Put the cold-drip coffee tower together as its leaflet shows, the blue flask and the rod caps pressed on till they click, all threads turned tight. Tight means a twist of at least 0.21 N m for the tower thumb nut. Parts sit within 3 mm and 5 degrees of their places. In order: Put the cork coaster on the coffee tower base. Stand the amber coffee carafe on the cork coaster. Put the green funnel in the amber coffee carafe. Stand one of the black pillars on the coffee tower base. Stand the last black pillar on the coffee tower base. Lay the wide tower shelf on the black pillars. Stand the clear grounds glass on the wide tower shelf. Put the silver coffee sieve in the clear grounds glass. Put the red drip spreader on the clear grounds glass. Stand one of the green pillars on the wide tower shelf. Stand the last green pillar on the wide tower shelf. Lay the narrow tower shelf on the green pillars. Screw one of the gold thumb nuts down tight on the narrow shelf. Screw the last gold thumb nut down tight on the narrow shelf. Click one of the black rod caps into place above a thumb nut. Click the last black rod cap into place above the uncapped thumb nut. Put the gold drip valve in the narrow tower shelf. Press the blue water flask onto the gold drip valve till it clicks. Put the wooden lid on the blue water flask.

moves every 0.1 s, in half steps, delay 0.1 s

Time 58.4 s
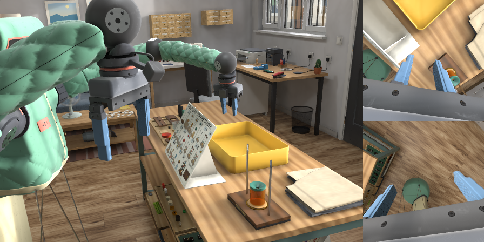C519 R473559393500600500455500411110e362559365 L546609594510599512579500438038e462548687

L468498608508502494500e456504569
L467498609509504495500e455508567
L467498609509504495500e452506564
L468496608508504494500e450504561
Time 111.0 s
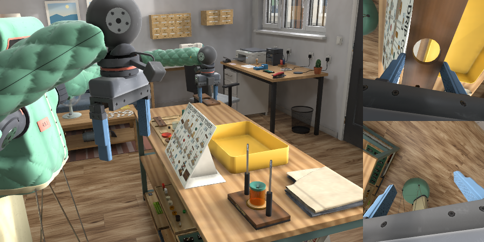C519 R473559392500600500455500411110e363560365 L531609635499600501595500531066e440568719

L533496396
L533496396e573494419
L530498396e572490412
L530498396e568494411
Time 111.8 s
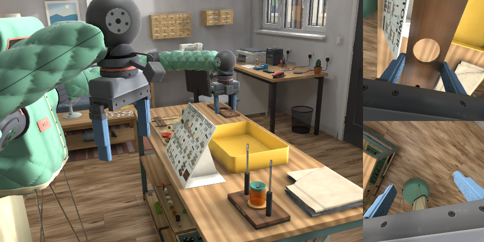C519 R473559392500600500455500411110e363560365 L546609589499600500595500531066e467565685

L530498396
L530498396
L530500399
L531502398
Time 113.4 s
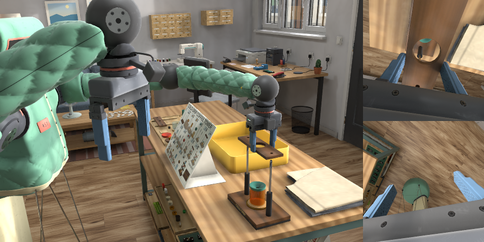C519 R473559393500600500455500411110e363560365 L567622521500600501595500532066e484571618

hold
hold
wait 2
L498496504
L495498507
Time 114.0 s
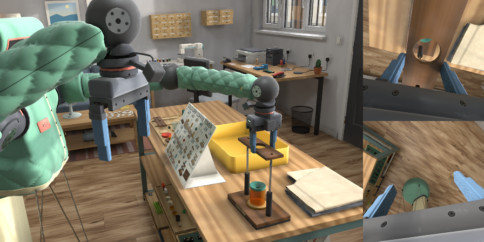C519 R473559392500600500455500411110e363560365 L567622521500600501595500532066e484571618

L495498507
hold
hold
hold
L497502503
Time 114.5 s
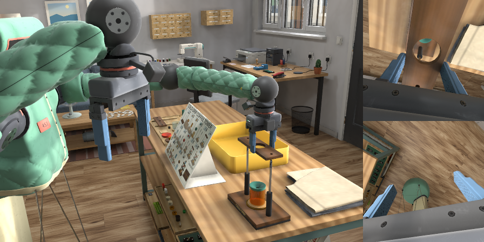C519 R473559392500600500455500411110e363560365 L567622522500600501595500532066e484571619

L497510503
L497512503
L497510503
L497510503
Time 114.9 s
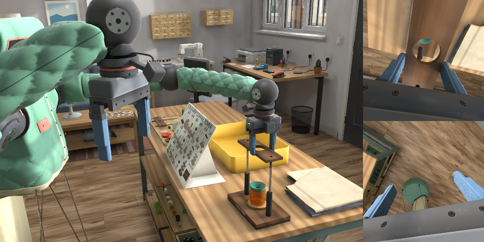C519 R473559392500600500455500411110e363560365 L567625522500600501595500532066e484572619

L497510503
L497516503
L498524501
L498524501
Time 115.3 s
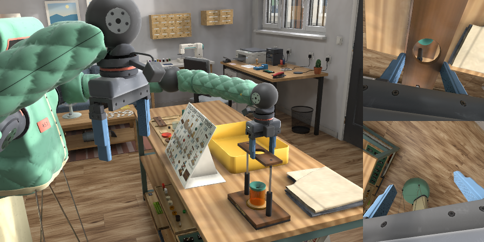C519 R473559392500600500455500411110e363560365 L567630522500600501595500532066e484575619

L497516503
L497512503
L497510503
hold
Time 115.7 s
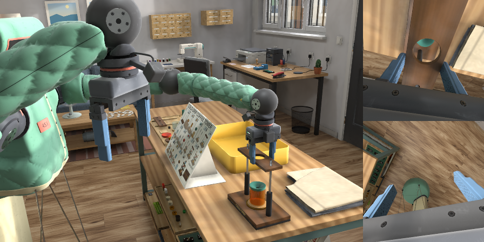C519 R473559392500600500455500411110e363560365 L567634522500600501595500532066e485577619

hold
hold
L497514503
L497532503
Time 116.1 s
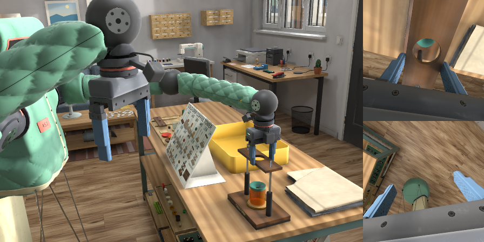C519 R473559392500600500455500411110e363560365 L567635522500600501595500532066e485578620

L497540503
L498540501
L498542501
L497540503
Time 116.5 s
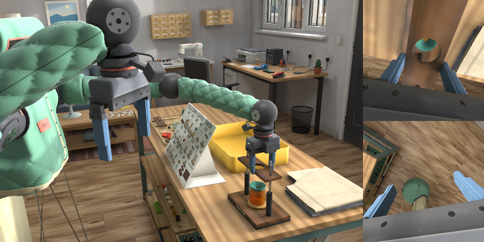C519 R473559392500600500455500411110e363560365 L567645522500600501595500532066e485583619

L497540503
L497538503
L497530503
L497520503
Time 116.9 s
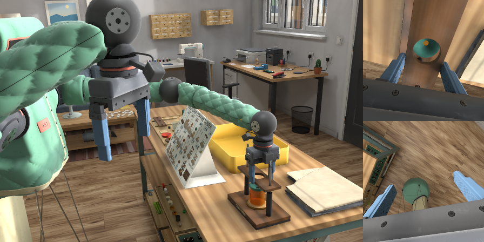C519 R473559392500600500455500411110e363560365 L567654522500600501595500532066e485587619

L497514503
L497510503
hold
L498498501
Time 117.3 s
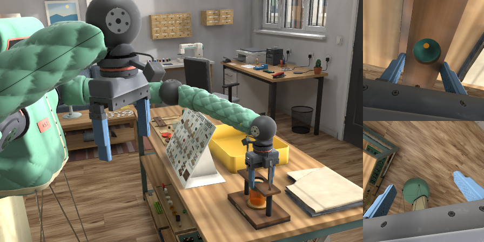C519 R473559392500600500455500411110e363560365 L567657522500600501595500532066e484589619

hold
L497498503
L497498503500500500511
hold
hold
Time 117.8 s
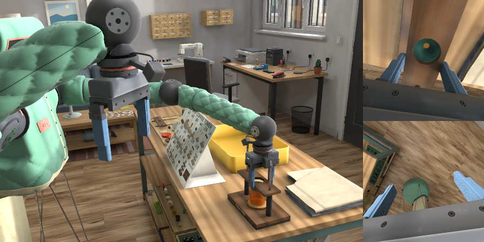C519 R473559392500600500455500411110e363560365 L567657522500600501595500532067e484589619

hold
hold
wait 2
L497470505
L495442510
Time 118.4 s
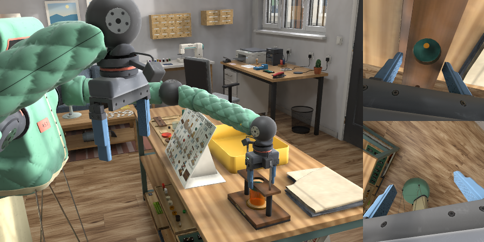C519 R473559392500600500455500411110e363560365 L567657522500600501595500532077e484588619

L491416521
L487402532
L485394541
L482400547e498452525
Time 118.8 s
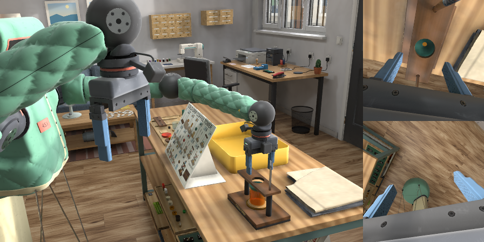C519 R473559392500600500455500411110e363560365 L565638527500600501595500532077e484578627

L478404555
L476414562
L472432579
L468450592
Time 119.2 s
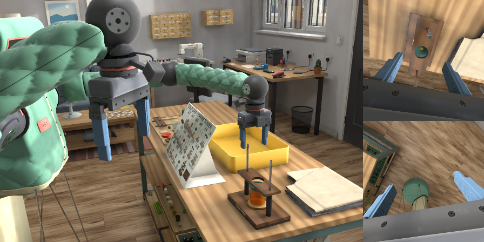C519 R473559392500600500455500411110e363560365 L561619538500600501595499532077e482568642

L465466604
L462472603
L462474603
L462474603
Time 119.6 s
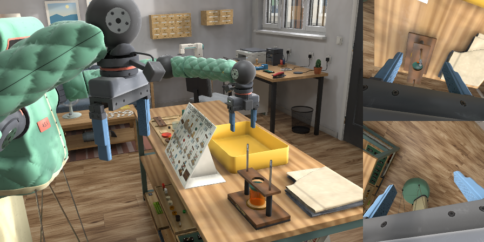C519 R473559393500600500455500411110e363560365 L553613560500600501595499532077e476565664

L462480603
L463486602
L465492604e461504578
L463496608e457504579
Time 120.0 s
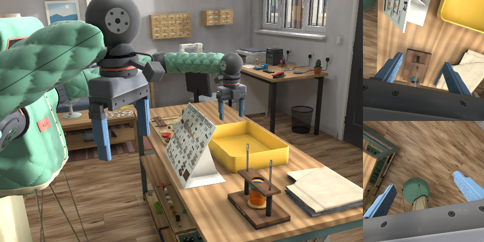C519 R473559392500600500455500411110e363560365 L546609581500600501595499532077e467565684

L460498607e456506574
L462496603
L462496603
L463498605
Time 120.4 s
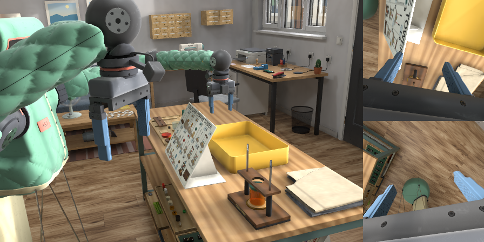C519 R473559393500600500455500411110e363560365 L538609604500600501595500532077e455566703

L461498606
L461498606
L461498606e438508563
L462498603e439506557
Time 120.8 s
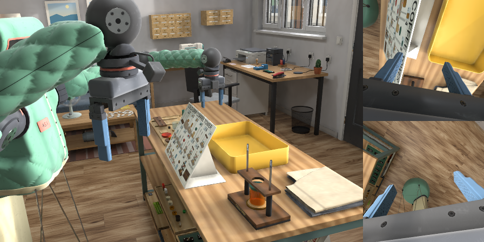C519 R473559392500600500455500411110e363560365 L530609626500600500595500532077e440568719

L463496608500500500500e436506554
L463498602
L463498605
L462498603
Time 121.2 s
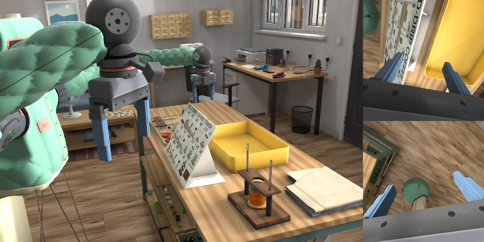C519 R473559392500600500455500411110e363560365 L522609649500600500595499532077e424570732

L463498605
L461498606e436510539
L462498603e433504536
L460500605
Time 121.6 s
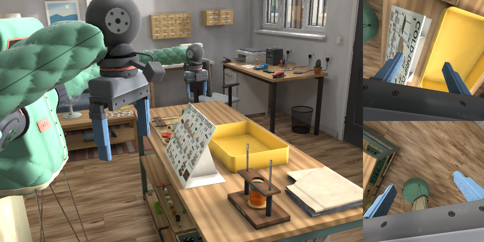C519 R473559392500600500455500411110e363559365 L514609671500600500595500532077e407572741

L462506603
L465510604
L467532594
L469552587500500500500
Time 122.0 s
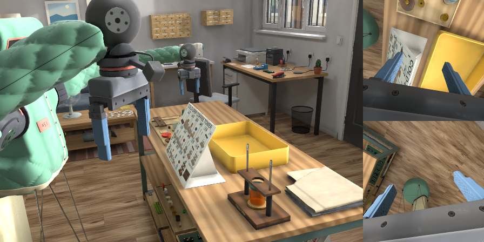C519 R473559393500600500455500411110e363560365 L507611693500600500595500532077e392576748

L471566583
L471570577
L472572576
L471570574
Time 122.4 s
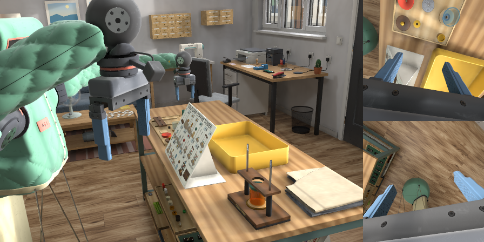C519 R473559393500600500455500411110e363560365 L501626710500600500595500532077e380580751

L471572577
L473570573
L471572574
L471572577
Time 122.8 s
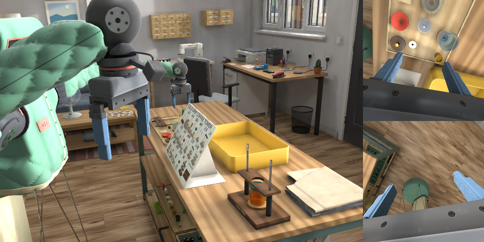C519 R473559393500600500455500411110e363560365 L495642727500600500595500532077e370583753

L472568576
L473568573
L475562566
L479550552
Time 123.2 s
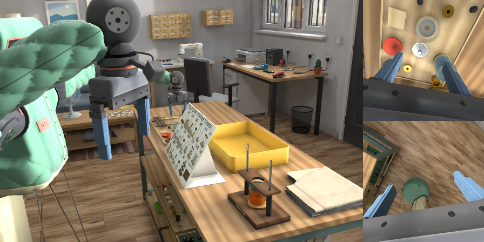C519 R473559393500600500455500411110e363560365 L489658743500600500595500532077e364584754

L484534537
L490520522
L493508511
hold
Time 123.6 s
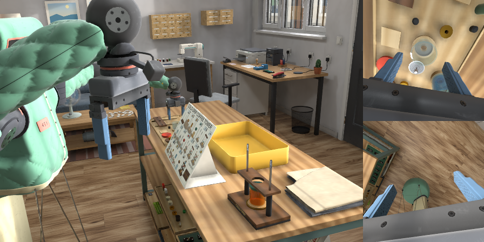C519 R473559393500600500455500411110e363560365 L487665750500600500595500532077e363584754

hold
hold
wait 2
L500496494
hold
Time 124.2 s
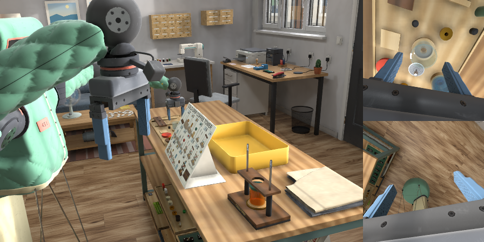C519 R473559393500600500455500411110e363560365 L487665750500600500595500532077e363584754

hold
hold
L497516500
L497534500
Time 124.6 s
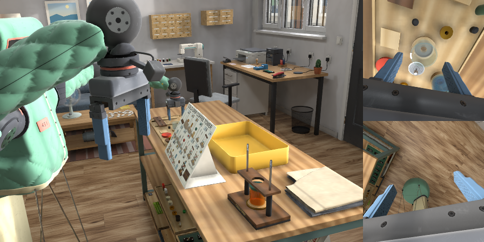C519 R473559393500600500455500411110e363560365 L487667750500600500595500532077e363584754

L499542498
L500538500
L499530498
L499518498
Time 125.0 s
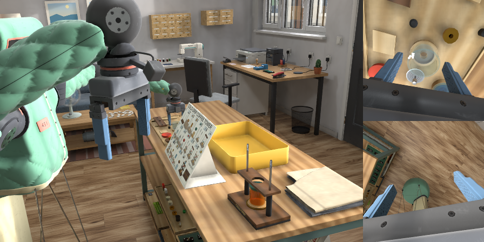C519 R473559393500600500455500411110e363560365 L487675750500600500595500532077e365585754

L497508500
hold
hold
L499496498500500500460
L499496498500500500460
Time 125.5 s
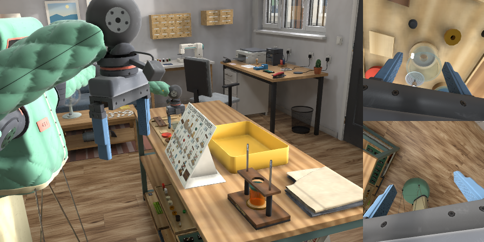C519 R473559393500600500455500411110e363560365 L487677750500600500595500532077e365586754

L499496498500500500460
L497498500500500500460
L497498500500500500460
L497498500500500500490
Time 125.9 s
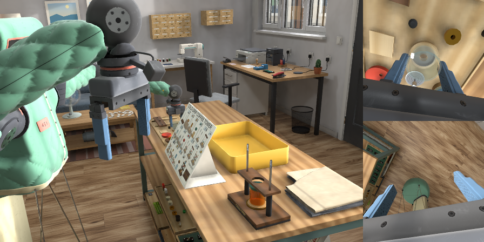C519 R473559393500600500455500411110e363560365 L487677750500600500595500532057e365586754

L499490498500500500490
L499474498500500500490
L498466501
L497468500
L499476498
